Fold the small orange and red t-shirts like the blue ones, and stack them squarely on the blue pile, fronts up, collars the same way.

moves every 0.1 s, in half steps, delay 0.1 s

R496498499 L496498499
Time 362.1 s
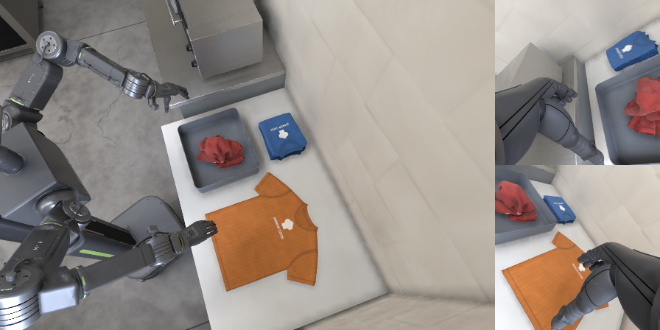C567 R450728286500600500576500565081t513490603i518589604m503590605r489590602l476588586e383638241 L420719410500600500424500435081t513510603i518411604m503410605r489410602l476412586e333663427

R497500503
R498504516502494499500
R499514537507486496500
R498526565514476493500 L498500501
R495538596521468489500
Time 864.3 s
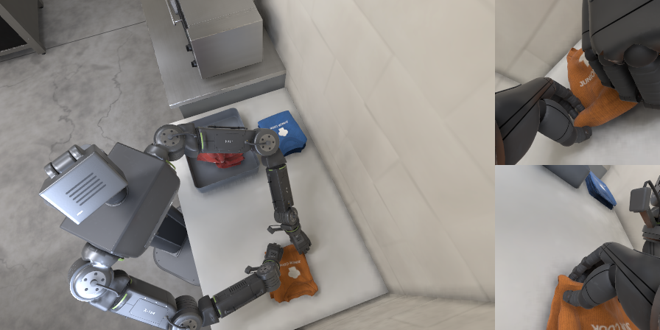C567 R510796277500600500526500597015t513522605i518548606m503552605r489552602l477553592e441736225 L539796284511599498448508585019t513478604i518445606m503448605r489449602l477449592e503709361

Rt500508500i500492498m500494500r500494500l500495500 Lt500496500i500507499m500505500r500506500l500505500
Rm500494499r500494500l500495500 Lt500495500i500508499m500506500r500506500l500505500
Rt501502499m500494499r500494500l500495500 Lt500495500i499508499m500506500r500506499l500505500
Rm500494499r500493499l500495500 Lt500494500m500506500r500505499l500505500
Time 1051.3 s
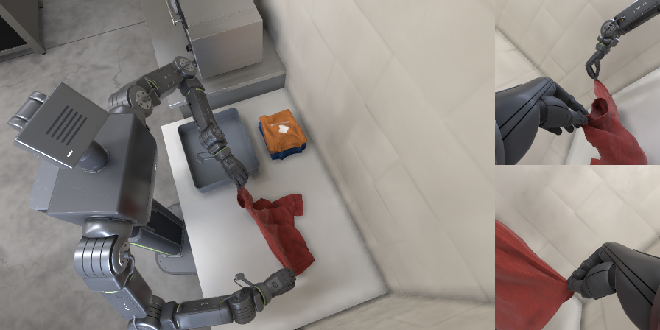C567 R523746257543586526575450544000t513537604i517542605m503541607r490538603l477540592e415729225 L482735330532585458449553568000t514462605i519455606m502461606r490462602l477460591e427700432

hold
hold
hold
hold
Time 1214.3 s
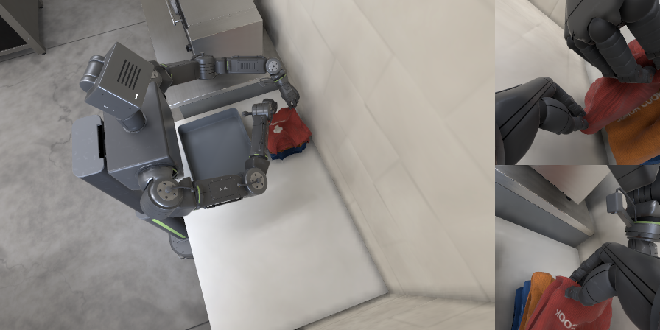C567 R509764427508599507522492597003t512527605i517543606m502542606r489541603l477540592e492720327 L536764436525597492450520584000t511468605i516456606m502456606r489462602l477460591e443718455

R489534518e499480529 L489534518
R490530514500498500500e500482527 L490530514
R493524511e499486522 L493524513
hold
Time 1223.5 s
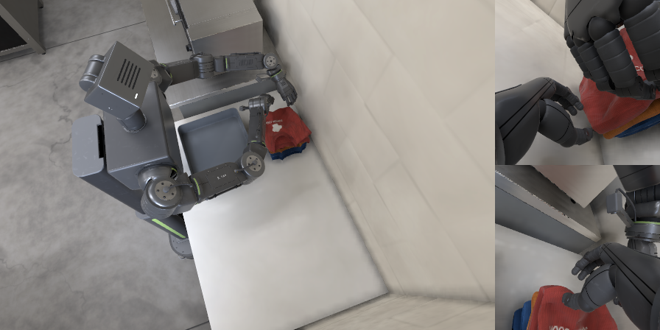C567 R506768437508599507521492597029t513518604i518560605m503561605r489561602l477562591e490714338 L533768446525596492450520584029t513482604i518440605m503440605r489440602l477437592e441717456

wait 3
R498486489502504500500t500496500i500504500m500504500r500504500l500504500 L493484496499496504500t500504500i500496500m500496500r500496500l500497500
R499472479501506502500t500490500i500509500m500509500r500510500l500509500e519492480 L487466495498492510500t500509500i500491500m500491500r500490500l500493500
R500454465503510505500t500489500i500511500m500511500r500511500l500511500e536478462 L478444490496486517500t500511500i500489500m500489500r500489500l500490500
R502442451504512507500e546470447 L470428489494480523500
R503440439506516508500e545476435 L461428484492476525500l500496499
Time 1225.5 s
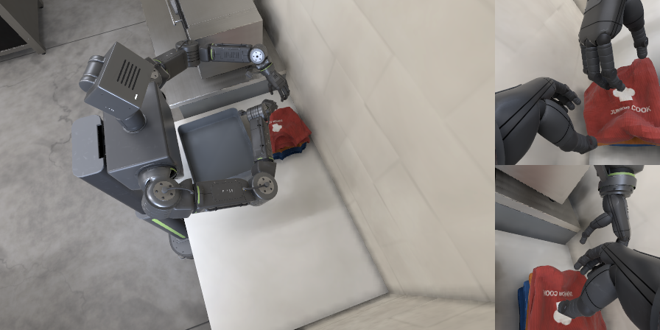C567 R508754420504599511537489592052t512507604i518572605m503572605r489572602l477574591e500711318 L521752442512599491428515567053t513493604i518428605m503428605r489428602l477425592e427711467

R509490453500506500500 L506498483
R515490438500508500500e514494444 L507496479
R516488428502508499500 L508496475
R517488422502510499500 L509496473
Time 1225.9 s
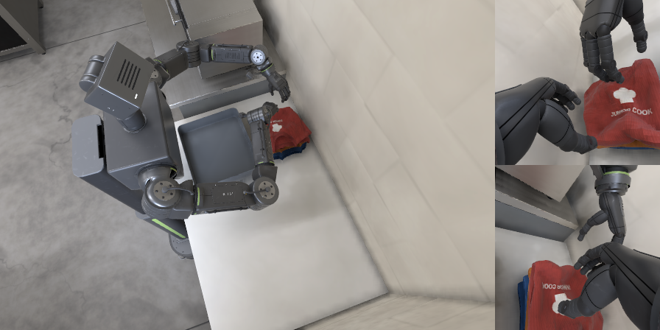C567 R509753415505599511539488591052t512507604i518572605m503572605r489572602l477574591e501711313 L522752441512599491428515567053t513493604i518428605m503428605r489428602l477425592e428712466

R515490421500510500500 L509496471
R515492421500510500500 L510496469500498500500
R515492421500510500500 L510496469
R516494419500512500500 L510496467498496500500
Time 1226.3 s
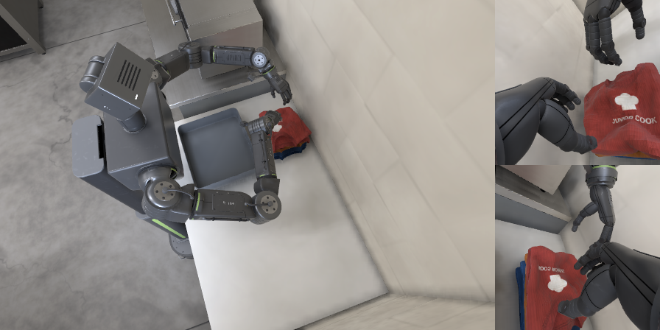C567 R512752403506599511544487589052t512507604i518572605m503572605r489572602l477574591e502711302 L524752437512599491427515567053t513493604i518428605m503428605r489428602l477425592e430712465

R516494419500512500500 L510494467498496500500
R514494419500512500500e493492428 L509494465498494500500
R513496421502512500500e491488428 L509494463
R513496421502512499500 L510496461500494500500
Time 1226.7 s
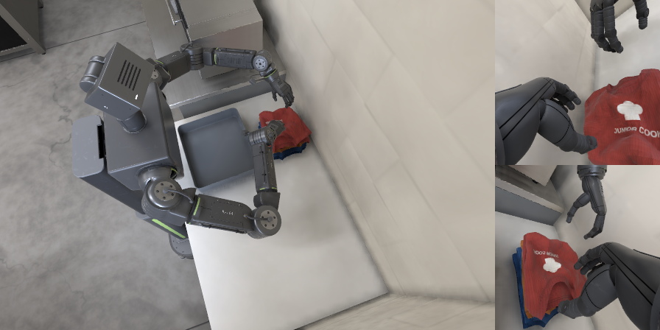C567 R515751391507599511550487586052t512507604i518572605m503572605r489572602l477574591e502711290 L526751432512599490426515565053t513493604i518428605m503428605r489428602l477425592e432713464

R513496421500512498500 L511496462
R511496422500510500500 L511496462500494500500
R508498432500510500500 L511496466
R505498446 L507496471498496500500
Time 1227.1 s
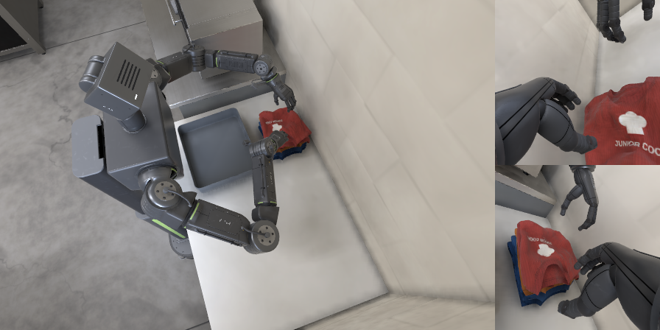C567 R517750379508599511555486582052t512507604i518572605m503572605r489572602l477574591e499709279 L528751426512599491424515563053t513493604i518428605m503428605r489428602l477425592e434713463

R504500466
R502498484500502500500
R499500494
hold
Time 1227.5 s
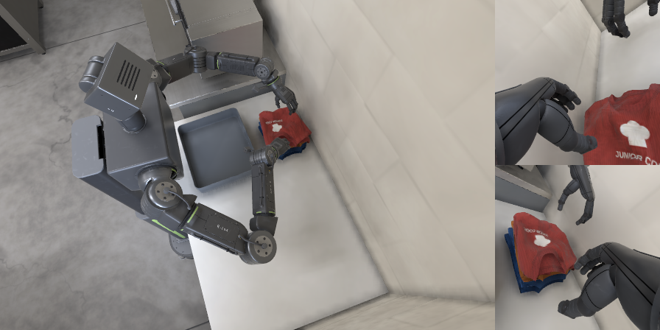C567 R518750372508599511557486581052t512507604i518572605m503572605r489572602l477574591e497708272 L529750423512599490423516562053t513493604i518428605m503428605r489428602l477425592e435714462

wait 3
R498498500
hold
hold
L499498498e504512491
R498500500 Le502538474
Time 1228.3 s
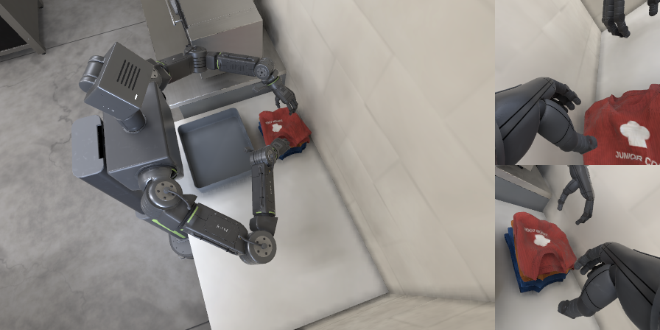C567 R518750372508599511558486581052t512507604i518572605m503572605r489572602l477574591e497708272 L529750423513599490423516562053t513493604i518428605m503428605r489428602l477425592e435714462

Le503560455
Le505574439
Le507578428
R498498500 Le512578417
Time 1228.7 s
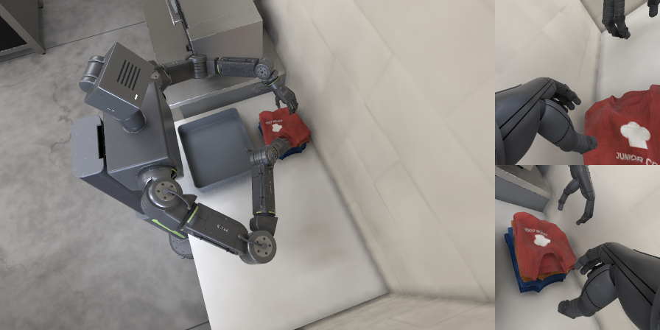C567 R518750372508599511558486581052t512507604i518572605m503572605r489572602l477574591e497708272 L529750423513599490423516562053t513493604i518428605m503428605r489428602l477425592e435724454

Le517572407
R498498500 Le522564402
Le519544422
hold
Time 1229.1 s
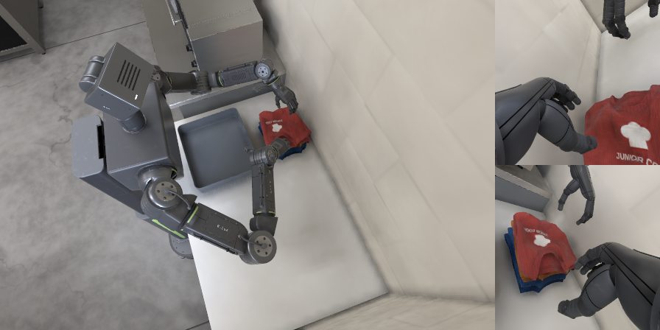C567 R518750372508599511558486581052t512507604i518572605m503572605r489572602l477574591e498708272 L529750423513599490423516562053t513493604i518428605m503428605r489428602l477425592e437733444

hold
hold
hold
R495500513500498500500t500502500i500498500m500499500r500499500l500498500 L500502500500502498500t500498500i500502500m500501500r500501500
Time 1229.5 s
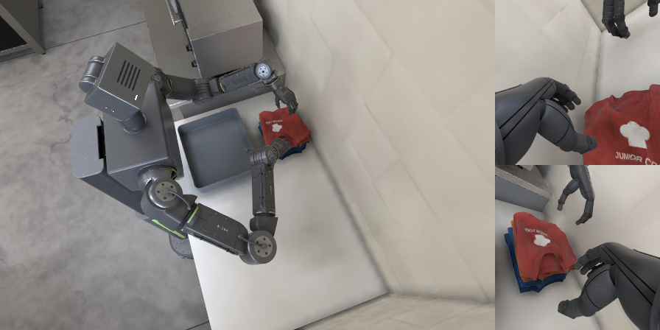C567 R518750372508599511557486581052t512507604i518572605m503572605r489572602l477574591e497708272 L529750423512599490423516562053t513493604i518428605m503428605r489428602l477425592e438736438

R491502527500494500500i500499500r500496500l500495500 L503508503501506496500i500501500r500504500l500505500e502494509
R486506548500490500500t500508500i500496500m500498500 L506514508502510492500t500492500i500504500m500502500l500505500e498492516
R482510566500488500500t500502500i500497500r500498500 L507520514503512488500t500498500i500503500m500502500r500502500l500500499e497490520
R479512579500484500500t500504500r500499500 L508524516503514486500t500495500i500503500r500501500l500500498e495490519
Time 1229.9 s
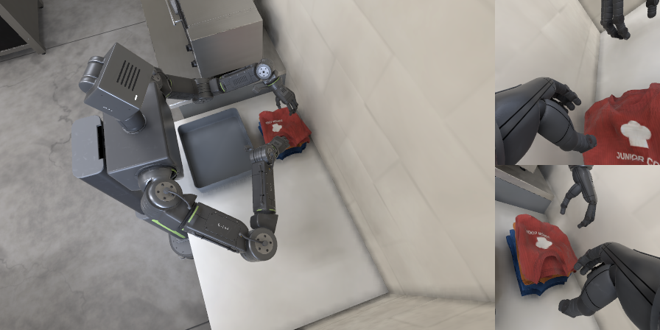C567 R517751375508599511556486582048t512510604i518570605m503571605r489569602l477570592e498709275 L529751423514599490425517564049t513491604i518430605m503429605r489431602l477431593e438736439

R478514583500484498500t501511499i500493500m500496500 L508526518503514486500t501488499i500507500m500505500e496490517
R478514583500482498500t500501500i500499500m500500501 L508526518503516486500t500501500i500500501m500502500l499500499e498490518
R478516583500482498500t500496500i500501500m500498500 L508524518504516484500t500504500i500498500e500490516
R480516582500482500500 L506524518504516484500i500497500
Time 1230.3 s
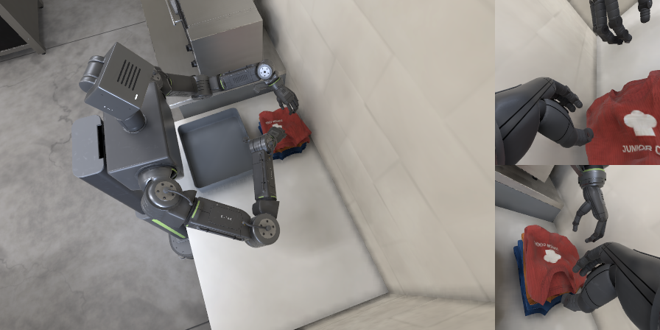C567 R515753388507599512548486586036t513518604i518565605m503568605r489569602l477569591e501711286 L531755426520598491431521570036t513482604i518435605m503433605r489431602l477431592e437734442

R480516584500484500500 L505524520503516486500
R482518582500484500500 L505522522505514489500
R482518582499484498500 L506520524504512493500
R484518583497484497500e498494590 L504518528505512495500
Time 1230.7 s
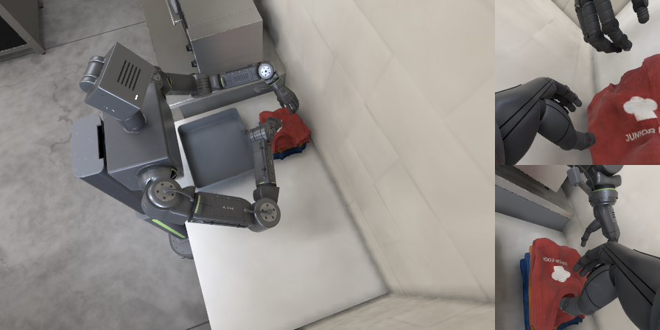C567 R512756401506599512540487591044t513511604i518567605m503568605r489569602l477569591e501713299 L533759429526596490439524576044t513489604i518433605m503432605r489431602l477430592e437733443

R483518584495484495500e496490592 L503518532504510499500
R484520583495486495500 L497518536504510501500
R486520583495486495500 L495518538506510501500e515476516
R486522581493486496500 L492516539506510501500e513472524
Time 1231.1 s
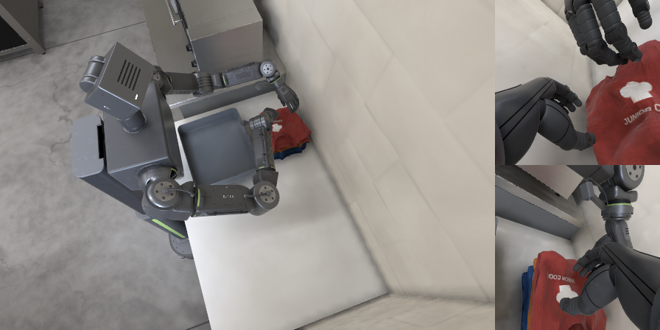C567 R509759414506599510532488594044t513511604i518567605m503568605r489569602l477569591e501712312 L534763434527596491444523580044t513489604i518433605m503432605r489431602l477430592e439731444

R486524581493486496500 L493518537506508501500
R483530578495488497500 L491522537504506501500
R484532574499490498500 L490526533504506501500
R485532560500494498500 L489526526502506500500
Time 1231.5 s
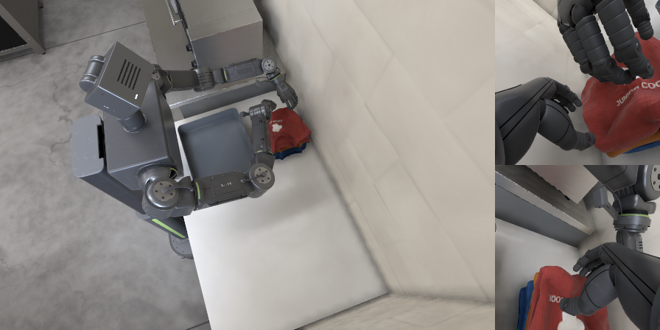C567 R507764428507600506524492597044t513511604i518567605m503568605r489569602l477569591e496711330 L533767441526596492448521583044t513489604i518433605m503432605r489431602l477430592e440728447

R489526547500496498500 L491522520
R491518527
hold
hold
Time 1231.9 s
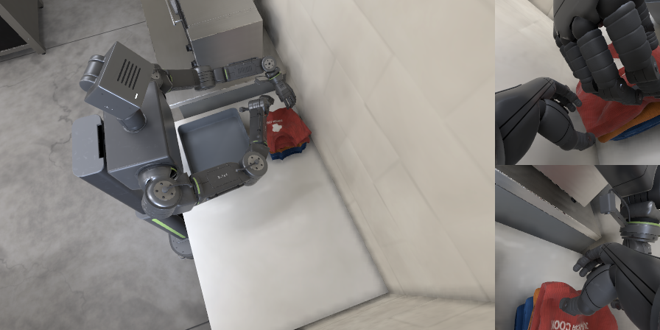C567 R506768436508600506522492597044t513511604i518567605m503568605r489569602l477569591e492711337 L532770445525596492450520584044t513489604i518433605m503432605r489431602l477430592e441727447

hold
hold
R499504498 L499504498
R499510498 L498510500
R499518498 L496518499
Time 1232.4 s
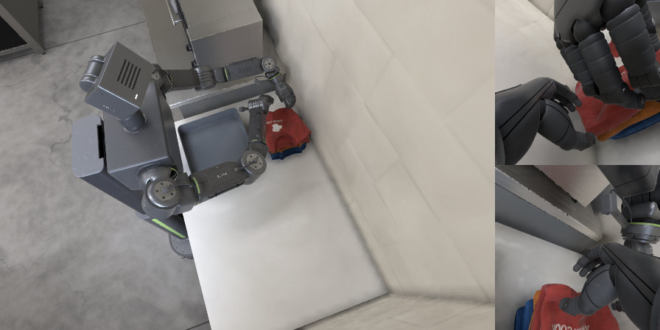C567 R506769436508599506522492597044t513511604i518567605m503568605r489569602l477569591e491712337 L531770445525596492450520584044t513489604i518433605m503432605r489431602l477430592e441727447

R497526497 L497526497
R497530497 L497530497
R497534497 L499532498
R499534498 L498532500
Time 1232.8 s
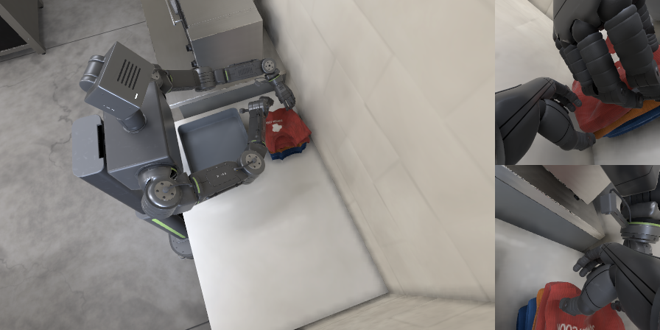C567 R506773437508599506522492597044t513511604i518567605m503568605r489569602l477569591e489714338 L531775445525596492450520584044t513489604i518433605m503432605r489431602l477430592e442728446

R499532496 L498532500
R499528498 L496528499
R499520498 L497520497
R499512498 L499512498
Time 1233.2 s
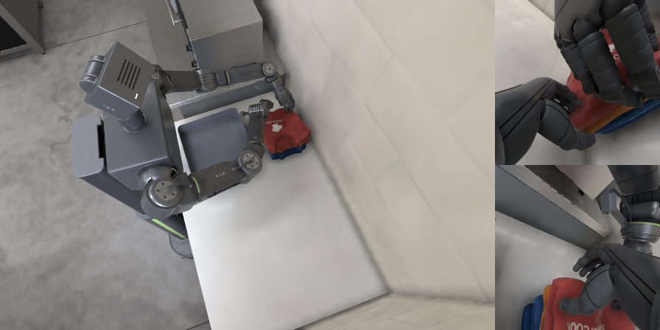C567 R506778436508599506522492597044t513511604i518567605m503568605r489569602l477569591e488715339 L531779445525596492450520584044t513489604i518433605m503432605r489431602l477430592e443728445

hold
L499500498
hold
hold
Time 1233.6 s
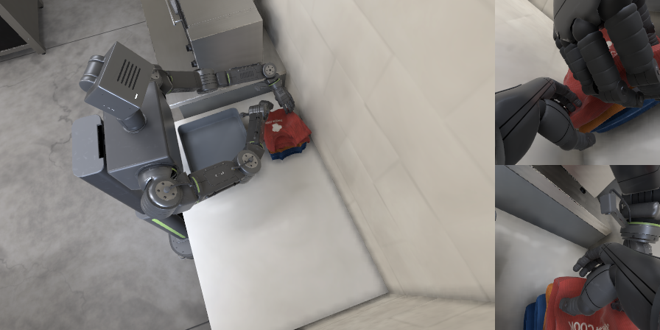C567 R506780437508599506522492597044t513511604i518567605m503568605r489569602l477569591e487716340 L531781445525596492450520584044t513489604i518432605m503432605r489431602l477430592e443728444

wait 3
R499498496
hold
hold
Rt500503500i500497500m500497500r500497500l500496500 Lt500496500i500504500m500503500r500503500l500502500
Rt500505500i500495500m500495500r500495500l500494500 Lt500495500i500505500m500505500r500505500l500504500
Rt500505500i500495500r500495500l500494500 Lt500495500i500505500m500505500r500505500
Rt500504500i500495500m500495500r500495500l499495500 Lt500496500i500506500m500505500r500506500l500504500
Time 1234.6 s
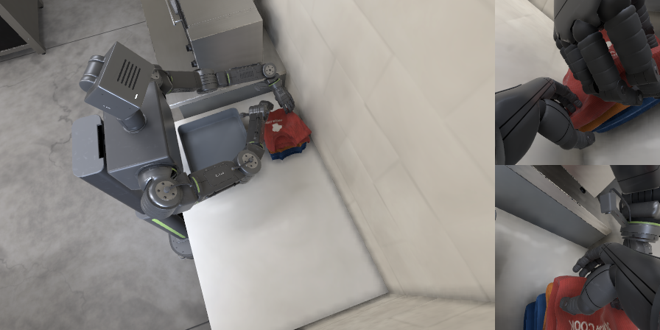C567 R506780436508599506522492597037t513514604i518564605m503564605r489565602l477565591e487716340 L531781445525596492450520584037t513485604i518436606m503436605r489435602l477433592e443728444

Rt500504500i500495500m500495500r500495500l499495500 Lt500496500i500506500m500505500r500506500l500504500
Rt500504500i500495500r500495500l500495500 Lt500496500i500506500m500505500r500506500l500504500
Rt500504500i500495500m500496500r500495500l500495500 Lt500496500i500506500m500505500r500506500l500504500
Rt500504500i500495500m500496500r500495500l500495500 Lt500496500i500506500m500505500r500506500l500504500
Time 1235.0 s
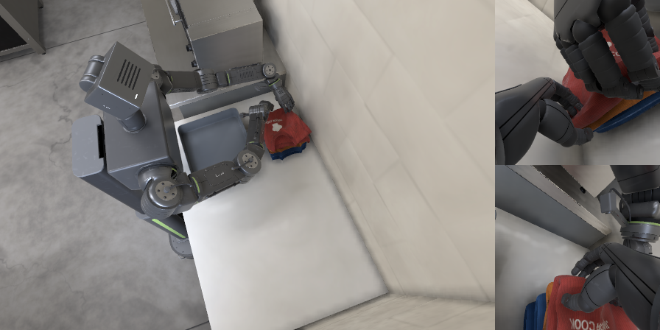C567 R506780436508599506522492597029t513518604i518559605m503559605r489560602l477559591e487716340 L531781445525596492450520584028t513481604i518442606m503441605r489441603l477437592e443728444

Rt500504500i500495500m500496500r500495500l500495500 Lt500496500i500506500m500505500r500506500l500504500
Rt500505500i500495500m500496500r500495500l500495500 Lt500496500i500507500m500505500r500506500l500505500
Rt500505500i500495500m500495500r500495500l500495500 Lt500496500i500507500m500505500r500506500l500505500
Rt500505500i500495500r500495500l500495500 Lt500496500i500507499m500505500r500506500l500506500
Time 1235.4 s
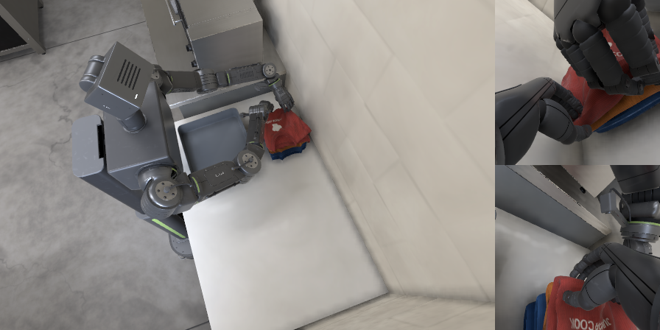C567 R506780436508599506522492597017t513523605i518552605m503554605r489553602l477552592e487716340 L531781445525596492450520584015t513476605i518450606m503448605r489450603l476443592e443728444

Rt500505500i500495500m500495500r500495500l500495500 Lt499495500i500508499m500506500r500506499l500506500
Rt500505500i500494500m500495500r500495500l500495500 Lt499495500i500507499m500506500r500506499l500506500
Rt500506500i500494500m500495500r500495500l500495500 Lt500495500i500506499m500506500r500506500l501506500
Rt500507499i500493499m500495500r500495500l500495500 Lt500495500i500505499m500506500r500505500l501506500
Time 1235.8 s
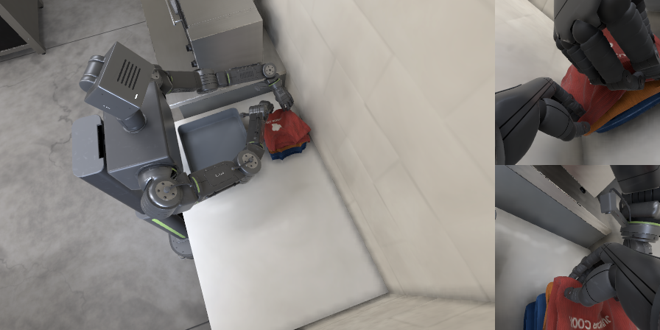C567 R506780436508599506522492597009t513527605i518547606m503549605r489548602l477547592e487716340 L531781445525596492450520584004t513472605i518457606m503454606r489456602l476450592e443728444

Rt500508499i500492498m500495500r500494500l500495500 Lt500494500m500506500r500504500l500506500
Rt500505499m500494500r500494500l500496500 Lt500492499m500506499l500506499
Rt500505499i499496499m500494499r500494499 Lt500491498m501504498l500505499
Rt500507499i499496499m500497499 Lt501482494i498509497m501506497
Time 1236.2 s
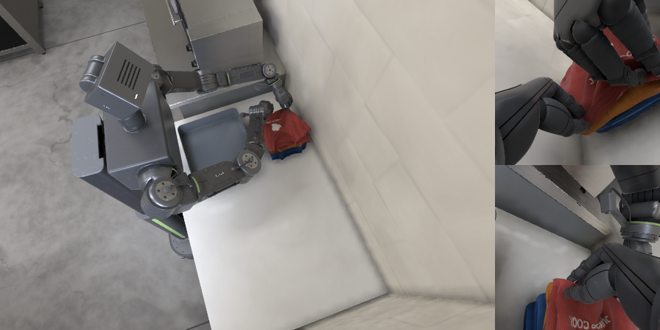C567 R506780436508599506522492597005t513526606i519543606m503544607r489542603l476541592e487716340 L531781445525596492450520584000t513470606i519457606m503459607r489462602l477458592e443728444

Rt501517495i498492497m500497498r501497499 Lt502475489i498514494m501508495
Rt502526491i498487495m501495497 Lt503473488i498516493m501509495
Rt503530488i498484493m501493496
hold
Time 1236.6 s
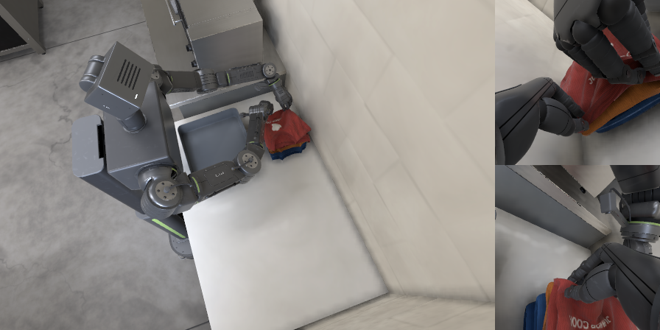C567 R506780436508599506522492597003t513528606i518543606m504543606r489541603l476540592e487716340 L531781445525596492450520584000t512470606i517457606m502460606r489462602l477460591e443728444

hold
hold
hold
hold
Rt503529488
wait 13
R497494495 L499492498
R497490495 L499486496
R498484493 L499476494
R498478491 L500470490
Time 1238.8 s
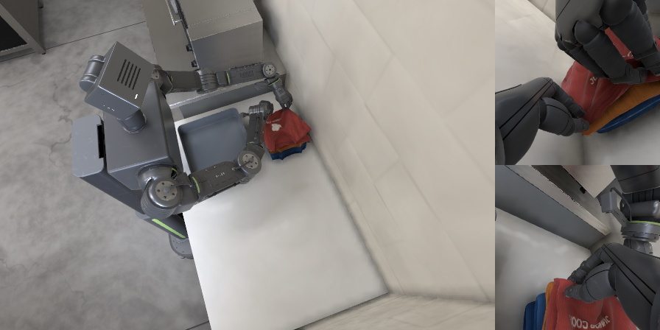C567 R506779436508599506522492597003t512528606i518543606m504543606r489541603l476540592e487716339 L531780445525596492450520584000t512470606i517457606m502460606r489462602l477460591e443728444

R498472489 L503466488
R499470487 L503464486
R502468484e521484482 L504464484
R500468482 L504464484
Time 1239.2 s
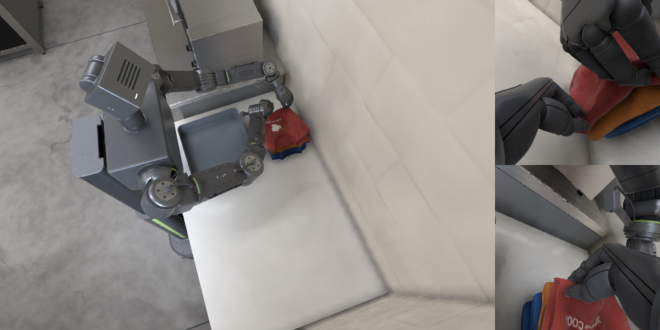C567 R506775435508599507522492597002t512528606i518543606m504543606r489541603l476540592e489715337 L532775444525596492450520584000t512470606i517457606m502460606r489462602l477460591e442728445

R501468480 L504466483
R503468480 L504466483
R502470482 L504472483
R502478484 L503478486
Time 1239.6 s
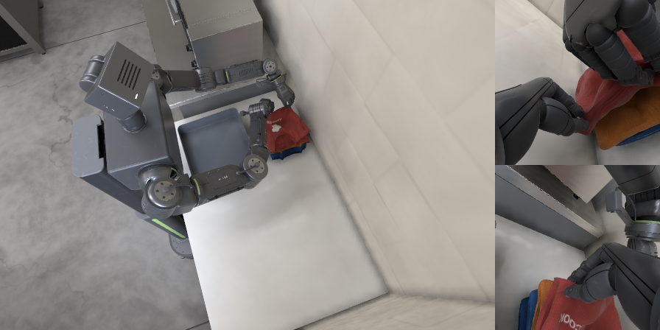C567 R507771432508599507522492597002t512528606i518543606m504543606r489541603l476540592e493713334 L533770442525596492450520584000t512470606i517457606m502460606r489462602l477460591e442728446

R500486490 L502486490
R499492494
L499496496
hold
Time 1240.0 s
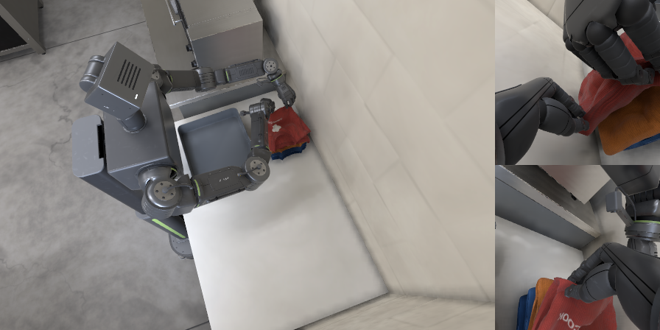C567 R507768431508599507522492597002t512528606i518543606m504543606r489541603l476540592e494712332 L533768440525596492450520584000t512470606i517457606m502460606r489462602l477460591e442728446

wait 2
R500490492 L500490492
R502482484 L501482486
R504470476 L503470478
R505462470 L505462470
R506458467 L508458467e506486510
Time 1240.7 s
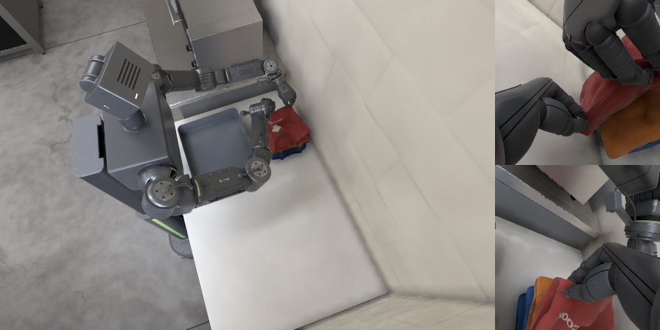C567 R507766430508599506522492597002t512528606i518543606m504543606r489541603l476540592e495711330 L534766439525596492450520584000t512470606i517457606m502460606r489462602l477460591e442728446

R507456465 L509456465e507482514
R507456465 L509456465e509480515
R509456465 L509456465500500500500
R507456463 L509456463
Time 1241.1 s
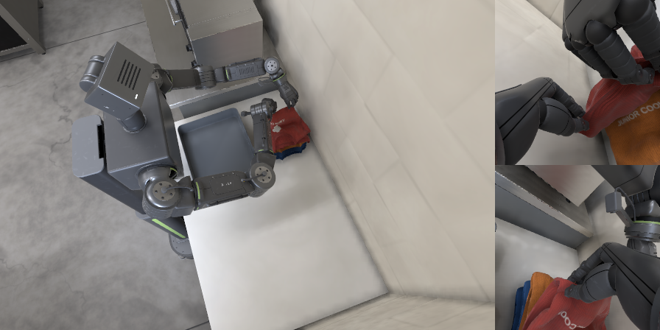C567 R509760425508599507522492597002t512528606i518543606m504543606r489541603l476540592e499709325 L535760434525596492450520584000t512470606i517457606m502460606r489462602l477460591e442726448

R510454461 L510456461
R510456461 L510454461
R510456461 L510456461
R510460461 L508458461e516486500
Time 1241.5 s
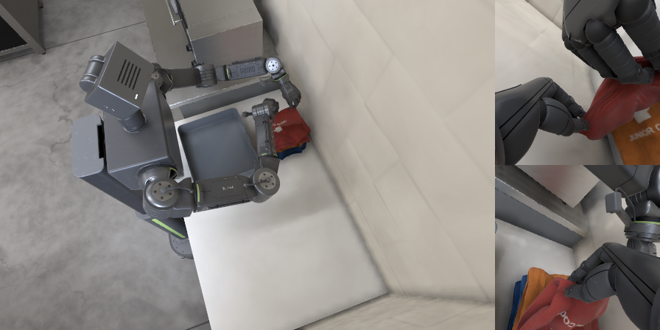C567 R511753419508599507522492597002t512528606i518543606m504543606r489541603l476540592e503705318 L537753428525596493450520584000t512470606i517457606m502460606r489462602l477460591e444724448

R510458461 L508460461e517480506
R508458459e517474463 L510458461e519478507
R509458457e516472461 L510458459
R509460457 L510458457
